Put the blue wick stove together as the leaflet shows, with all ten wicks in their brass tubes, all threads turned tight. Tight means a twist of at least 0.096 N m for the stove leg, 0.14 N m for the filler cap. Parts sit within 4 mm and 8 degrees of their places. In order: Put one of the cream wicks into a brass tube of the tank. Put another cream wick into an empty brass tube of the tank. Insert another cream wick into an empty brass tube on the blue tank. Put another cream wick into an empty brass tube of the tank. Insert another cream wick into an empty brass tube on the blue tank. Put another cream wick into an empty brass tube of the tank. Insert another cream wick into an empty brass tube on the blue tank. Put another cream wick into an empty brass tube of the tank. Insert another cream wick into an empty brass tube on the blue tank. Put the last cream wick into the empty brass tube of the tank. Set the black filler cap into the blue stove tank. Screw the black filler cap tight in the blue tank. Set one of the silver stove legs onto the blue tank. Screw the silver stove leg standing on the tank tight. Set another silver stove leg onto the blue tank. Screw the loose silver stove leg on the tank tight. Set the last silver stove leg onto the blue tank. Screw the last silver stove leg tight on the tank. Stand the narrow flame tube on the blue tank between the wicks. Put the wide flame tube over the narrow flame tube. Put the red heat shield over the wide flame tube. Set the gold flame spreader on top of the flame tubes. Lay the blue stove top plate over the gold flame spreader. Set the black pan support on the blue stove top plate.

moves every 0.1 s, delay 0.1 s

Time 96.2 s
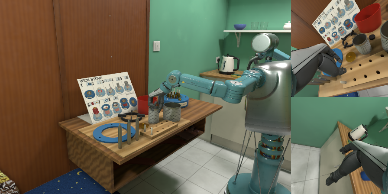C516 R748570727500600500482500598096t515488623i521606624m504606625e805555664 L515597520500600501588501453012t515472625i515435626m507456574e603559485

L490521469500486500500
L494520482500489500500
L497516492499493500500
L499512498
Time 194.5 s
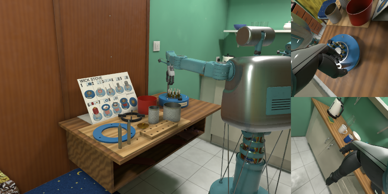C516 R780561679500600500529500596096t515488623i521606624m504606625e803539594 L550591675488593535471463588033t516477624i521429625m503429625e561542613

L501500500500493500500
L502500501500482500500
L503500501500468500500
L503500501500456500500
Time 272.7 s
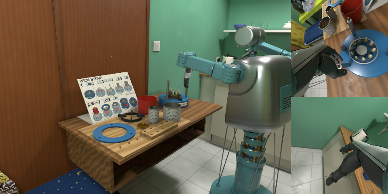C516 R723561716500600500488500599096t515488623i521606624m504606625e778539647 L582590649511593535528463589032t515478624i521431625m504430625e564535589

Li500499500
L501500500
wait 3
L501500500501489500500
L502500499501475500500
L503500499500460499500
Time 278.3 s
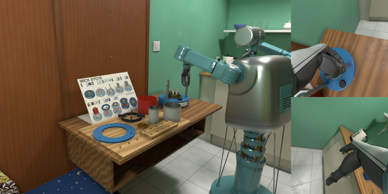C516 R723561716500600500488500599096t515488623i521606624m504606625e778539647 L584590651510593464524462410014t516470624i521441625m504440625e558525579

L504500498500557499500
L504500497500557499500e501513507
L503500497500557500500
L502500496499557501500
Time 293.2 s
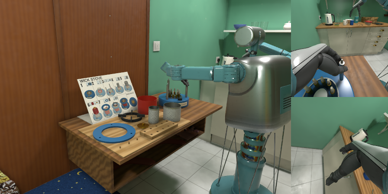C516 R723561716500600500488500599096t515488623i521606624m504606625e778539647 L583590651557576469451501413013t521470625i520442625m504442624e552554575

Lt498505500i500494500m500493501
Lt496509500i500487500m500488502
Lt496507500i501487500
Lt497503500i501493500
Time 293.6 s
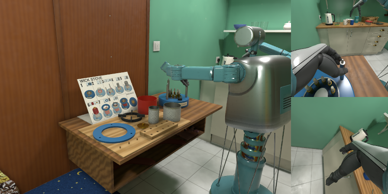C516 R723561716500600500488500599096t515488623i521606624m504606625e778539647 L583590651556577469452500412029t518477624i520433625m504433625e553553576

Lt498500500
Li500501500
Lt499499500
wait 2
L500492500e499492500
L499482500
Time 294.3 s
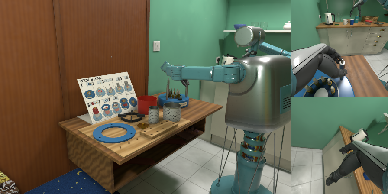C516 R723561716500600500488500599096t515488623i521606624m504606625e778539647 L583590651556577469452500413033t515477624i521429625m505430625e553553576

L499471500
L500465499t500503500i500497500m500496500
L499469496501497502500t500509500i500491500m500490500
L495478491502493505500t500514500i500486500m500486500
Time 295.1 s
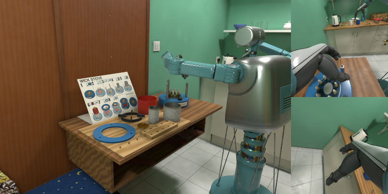C516 R723561716500600500488500599096t515488623i521606624m504606625e778539647 L577572643551584480465500406072t515496625i521409625m504410625e545541560

L469500454502490508500
L468501454501491508500
L468503454501492507500
L469504455501493506500
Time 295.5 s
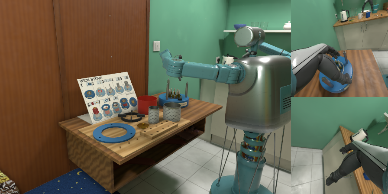C516 R723561716500600500488500599096t515488623i521606624m504606625e778539647 L563572624543590491480500402085t515503624i521404625m504404625e542540535

L469506455500493506500e508503453
L469506455500492507500
L469507455500492507500
L469509455500493506500
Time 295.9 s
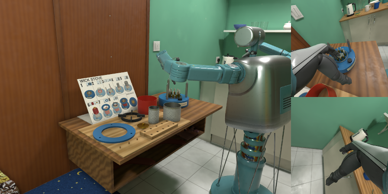C516 R723561716500600500488500599096t515488623i521606624m504606625e778539647 L550574605535594497491500400085t515503624i521404625m504403625e545542514

L469510456500493506500
L469511456499492507500
L470512456499492507500
L470514457499492507500
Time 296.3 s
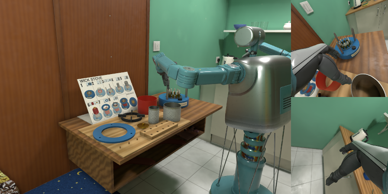C516 R723561716500600500488500599096t515488623i521606624m504606625e778539647 L536578586526597501503500400085t515503624i521404625m504403625e552546498

L470516457499491508500
L471519458498490508500
L474522462498489509500e519507478
L478524468498488510500e519508480
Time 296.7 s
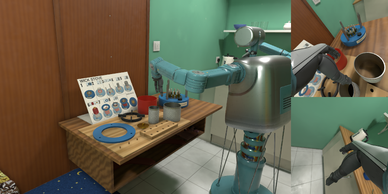C516 R723561716500600500488500599096t515488623i521606624m504606625e778539647 L523585567515599502516500401085t515503624i521404625m504403625e560548486

L485523478498489509500
L492521488498492507500
L497517495498495504500
L500512499499498502500
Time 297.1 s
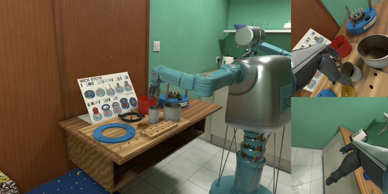C516 R723561716500600500488500599096t515488623i521606624m504606625e778539647 L516595557502600501531500405085t515503624i521404625m504403625e567551480

L500506500
hold
L500501500
hold
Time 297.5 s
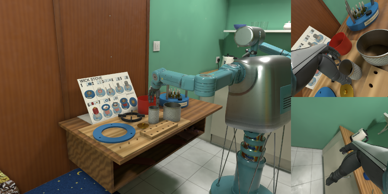C516 R723561716500600500488500599096t515488623i521606624m504606625e778539647 L515598557500600500533500406085t515503624i521404625m504403625e567551479

hold
hold
L499506500
L499513500
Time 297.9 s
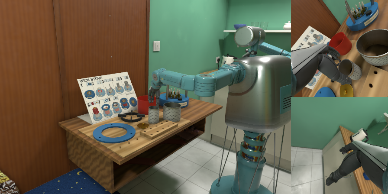C516 R723561716500600500488500599096t515488623i521606624m504606625e778539647 L515599557500600500533500405085t515503624i521404625m504403625e567551479

L499519500
L499520500t500497500i500504500m500503500
L500517500t500495500i500507500m500505500
L500512500t500495500m500505500
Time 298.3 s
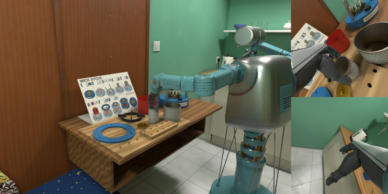C516 R723561716500600500488500599096t515488623i521606624m504606625e778539647 L515606557500600500533500405081t515501624i521406625m504405625e567550480

Lt500495500i500507500m500505500
Lt500495500i500507500m500505500
Lt500495500i500506500m500505500
Lt500495500i500506500m500505500
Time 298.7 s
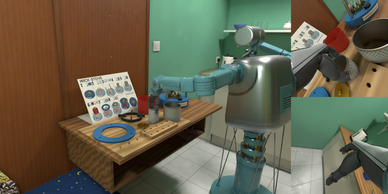C516 R723561716500600500488500599096t515488623i521606624m504606625e778539647 L515608557500600500533500405067t515495624i521415625m504412625e567550480

Lt500499500i500501500m500505500
Lm500505500
Lm500505500
Lm500505500
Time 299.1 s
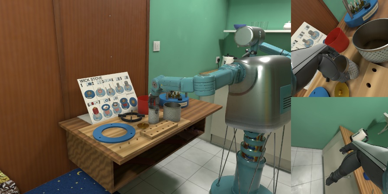C516 R723561716500600500488500599096t515488623i521606624m504606625e778539647 L515608557500600500533500405063t515495624i521416625m505418625e567550480

Lt500495500i500503500m500501500
Lt500487500i500508500m500502499
Lt501480499i500511499m500504499
Lt501480499i500512499m500506499
L500499500t501480498i499513499m500507499
L500492500
L501481501m500507499
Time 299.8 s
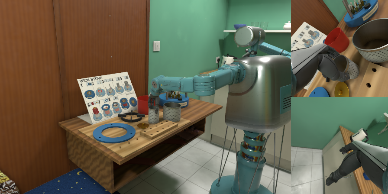C516 R723561716500600500488500599096t515488623i521606624m504606625e778539647 L515608557500600500533500405059t515492624i521418625m504418625e567550480

L502467504e501502499
L503457508e498502502
L507453516
L511453525
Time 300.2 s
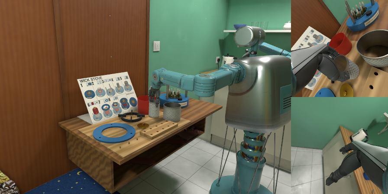C516 R723561716500600500488500599096t515488623i521606624m504606625e778539647 L516596558500600500533500406059t515492624i521418625m504418625e567551480

L515457532500501500500
L517461537
L518465541
L519469544
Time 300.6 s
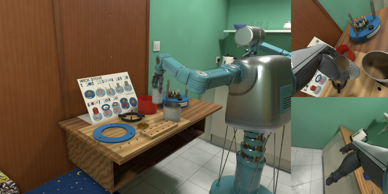C516 R723561716500600500488500599096t515488623i521606624m504606625e778539647 L521577571500600500532500405059t515492624i521418625m504418625e560548487

L521472546500501500500
L522475547
L522478548
Re500501500 L522481549e483484543
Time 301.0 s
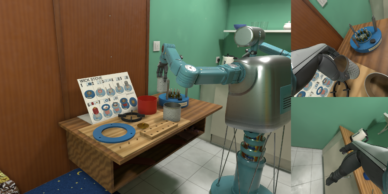C516 R723561716500600500488500599096t515488623i521606624m504606625e778539647 L530565590500600500531500405059t515492624i521418625m504418625e550543502

L522483550
L523485550
L523489551500501500500
L523492551
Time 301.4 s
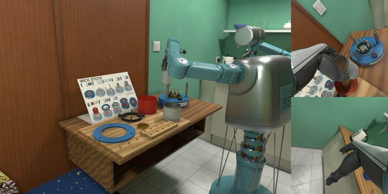C516 R723561716500600500488500599096t515488623i521606624m504606625e778539648 L540557612500600500531500405059t515492624i521418625m504418625e544537522

L523496551e499486548
L523501551501501500500
L523507551
L522515549
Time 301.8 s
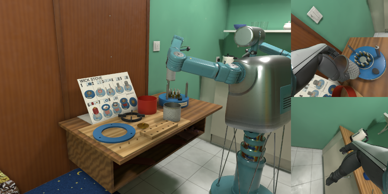C516 R723561716500600500488500599096t515488623i521606624m504606625e778539648 L550556633500600499530499405059t515492624i521418625m504418625e543531543

L519525542
L515533533501501500500
L509535520e502512514
L505532509
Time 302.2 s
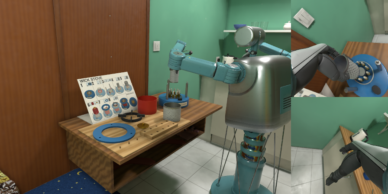C516 R723561716500600500488500599096t515488623i521606624m504606625e778539648 L558565652500600499529499404059t515492624i521418625m504418625e546534560

L502524502
L500516500
L500508500t500481499
L500502500
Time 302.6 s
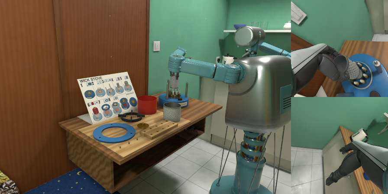C516 R723561716500600500488500599096t515488623i521606624m504606625e778540648 L559576654500600500529500404059t515492624i521418625m504418625e546538561

hold
hold
hold
L499505499
L499512498500500499500
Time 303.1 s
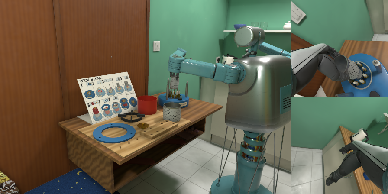C516 R723561716500600500488500599096t515488623i521606624m504606625e778540648 L559577654500600500529500404059t515492625i521418625m504418625e546538561

L499519498
L499522500
L500519500
L500516500
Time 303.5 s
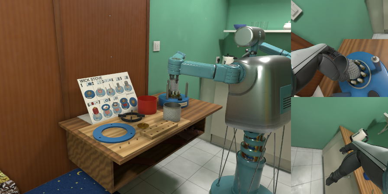C516 R723561716500600500488500599096t515488623i521606624m504606625e778540648 L559584654501600500529500404059t515492625i521418625m504418625e545542560

L500516500
L500518500
L500515500e500504500
L501511500e500502499
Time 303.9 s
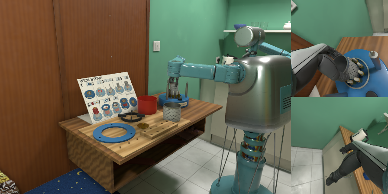C516 R723561716500600500488500599096t515488623i521606624m504606625e778540648 L559591654501600500529500404059t515492625i521418625m504418625e545545560

L500505500e500501499
Le500501500
hold
hold
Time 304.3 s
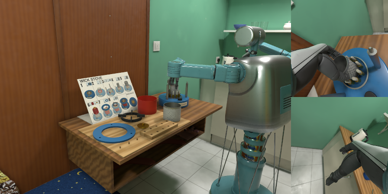C516 R723561716500600500488500599096t515488623i521606624m504606625e778539647 L559594654501600500529500404059t515492625i521418625m504419625e545546560

hold
Lt500490500i500507500m500503500
Lt500501500i500501500m500501500
Li500499500m500499500
Lt500501500i500498500m500498500
Lt500501500i500498500m500497500
Lt500502500i500497500m500497500
Lt500505500i500493500m500492500
hold
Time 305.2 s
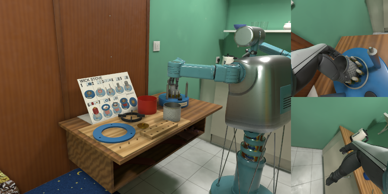C516 R723561716500600500488500599096t515488623i521606624m504606625e778539647 L559594654501600500529500404067t515496625i521414625m504415625e545546560

Lt500501500
hold
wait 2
L500494500
L500486500
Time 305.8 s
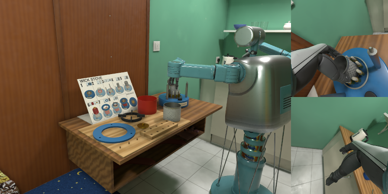C516 R723561716500600500488500599096t515488623i521606624m504606625e778539647 L559594654501600500529500404075t515498625i521409625m504409625e545546560

L500480500
L500478500
L500482500
L500488500
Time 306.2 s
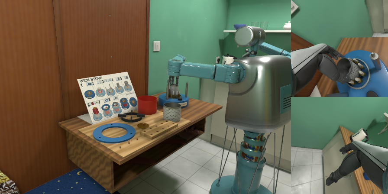C516 R723561716500600500488500599096t515488623i521606624m504606625e778539647 L559587654501600500529500404075t515498625i521409625m504409625e545543560

L500495500
L500498500
hold
hold
hold
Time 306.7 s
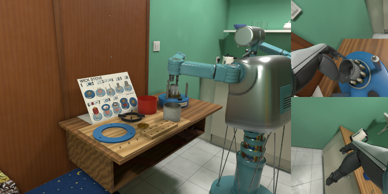C516 R723561716500600500488500599096t515488623i521606624m504606625e778539647 L559584654501600500529500404075t515498625i521409625m504409625e545542560

Lt501501500i500497500m500499500
Lt501505500i501493500m501495500
Lt500510499i502491500m502490500
Lt500512499i502492500m502488500
Li502492499m502490500
Lt500505499
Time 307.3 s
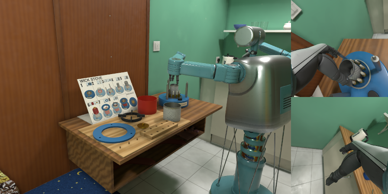C516 R723561716500600500488500599096t515488623i521606624m504606625e778539647 L559584654501600500529500404096t515510624i523398625m506397626e545542560

hold
hold
L500493496500502500500t500497501i500503501m500503500
L498485490500505500500t500492502i500509501m500508500
L496482476499506500500t500489501i500511500m500511499
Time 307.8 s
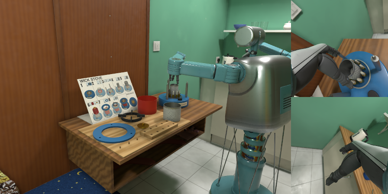C516 R723561716500600500488500599096t515488623i521606624m504606625e778539647 L559583653501600500528500404096t515512623i524396625m507394626e545541559

L493484462499507500500t500489501i500510500m500511500e492494463
L492488452499507500500t500489500i500509499m500512500e492496452
L491492446498507500500t500490500i500511500m500512501
L491497444498507500500t500490500i500511500m500512500
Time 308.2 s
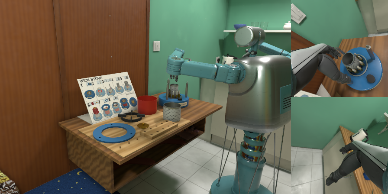C516 R723561716500600500488500599096t515488623i521606624m504606625e778539648 L556576639501600499518499402074t515498625i524410626m507408625e542539545

L490501443498506499500t500490500i500512500m500512500
L490506443498506499500t500490500i500512500m500512500
L491509444498506500500t500491500i500513500m500513500
L491514445498506500500t500491500i500508500m500512500
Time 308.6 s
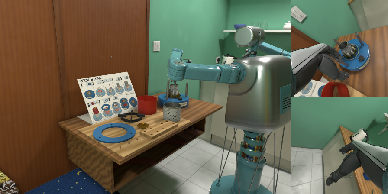C516 R723561716500600500488500599096t515488623i521606624m504606625e778539648 L552576615501600498509497400047t515486625i524425626m507424626e543542522

L491519447498506500500t500490500i500506500m500506500
L492526453498507500500t500496500i500502500
L494531460498507500500t500495499i500505499m500504499
L496532472499506500500i500501500m500501500
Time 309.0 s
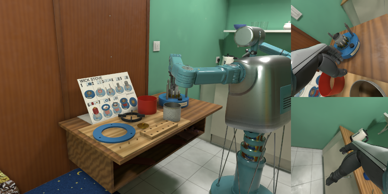C516 R723561716500600500488500599096t515488623i521606624m504606625e778539648 L549584592500600496500496400027t515476625i524434626m507434626e551546500

L497531484499505500500t500496499i500502499m500502499
L499524493t501490498i499504499m500504498
L499516498499501500500t500500501i500499500m499500500
L500508500t500496500i500501500m500502500
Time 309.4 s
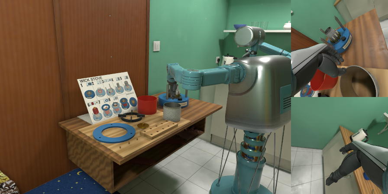C516 R723561716500600500488500599096t515488623i521606624m504606625e778539648 L547596584499600494493494400018t515470624i524438625m507437625e555547492

Lt499502501i500497501m500497501
Lt500501500
hold
hold
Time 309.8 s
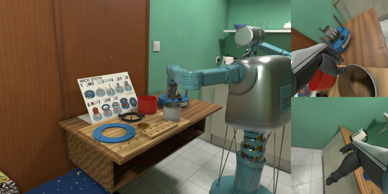C516 R723561716500600500488500599096t515488623i521606624m504606625e778539648 L547598584499600494492494400019t515470624i523436625m506436625e555547493

hold
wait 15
L499505499
L498510499
L498514500
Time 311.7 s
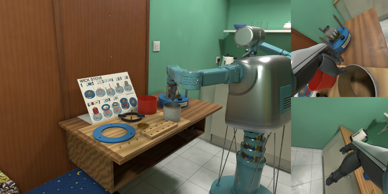C516 R723561716500600500488500599096t515488623i521606624m504606625e778539648 L547599584499600494492494400020t515471624i523436626m506435625e555547493

L499515500500500499500t500498500i500503500m500503500
L500512500t500495500i500506500m500505500
L500508500m500505500
Lt500496500i500506500m500505500
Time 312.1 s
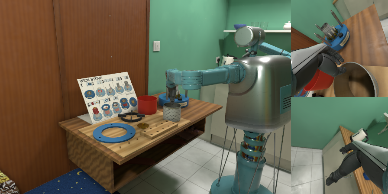C516 R723561716500600500488500599096t515488623i521606624m504606625e778539648 L547605584500600494492494400016t515469624i523438626m506438625e555547493

Lt500496500i500506500m500505500
Li500506500m500505500
Lt500496500i500506499m500505500
Lt500496500m500505500
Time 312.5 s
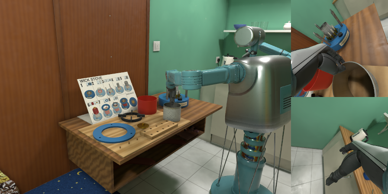C516 R723561716500600500488500599096t515488623i521606624m504606625e778539648 L547606584500600494492494400004t515464624i524446626m506444625e555547493

Lt500496500m500504500
Lt501492497i499505498m500504498
Lt503475488i496513494m499511492
Lt506461476i494520489m498518487
Lt506458473i494522488m497520487
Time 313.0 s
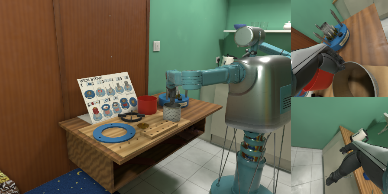C516 R723561716500600500488500599096t515488623i521606624m504606625e778539648 L547606584500600494492494400000t516461624i523449625m507448625e555547493

hold
Li494522488
L500498500
L500491500
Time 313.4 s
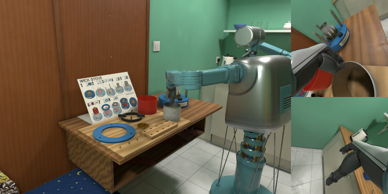C516 R723561716500600500488500599096t515488623i521606624m504606625e778539648 L547606584500600494492494400000t515459623i523449625m506449624e555547493

L500481501
L501468504
L502458509500500500500
L503454519
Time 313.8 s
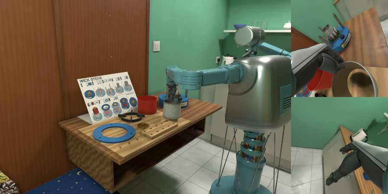C516 R723561716500600500488500599096t515488623i521606624m504606625e778539648 L547598584500600494492494400000t515459623i523449625m506449624e555547493

L504455530501500500500
L506458538e479492539
L507461542e480488545
L507464544e483484547
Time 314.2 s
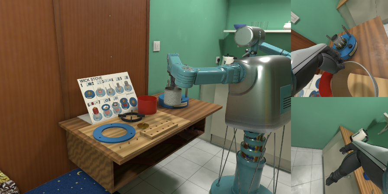C516 R723561716500600500488500599096t515488623i521606624m504606625e778539647 L549579596500600495492495400000t515459623i523449625m506449624e548545504

L507467545500499500500
L507469547
L508471549
L509473550501500500500
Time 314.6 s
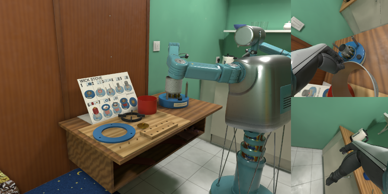C516 R723561716500600500488500599096t515488623i521606624m504606625e778539647 L552565615501600495493495400000t515459623i523449625m506449624e543538526

L508475550
L508478551e508481550
Re500501500 L508481552
L509485554
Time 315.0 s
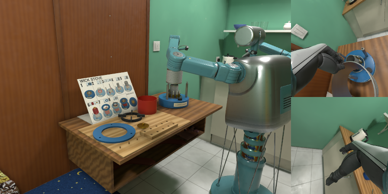C516 R723561716500600500488500599096t515488623i521606624m504606625e778539648 L555554637501600496493496400000t515459623i523449625m506449624e544531549

L509490554501499500500
L508504550502499500500
L506516544
L504525529
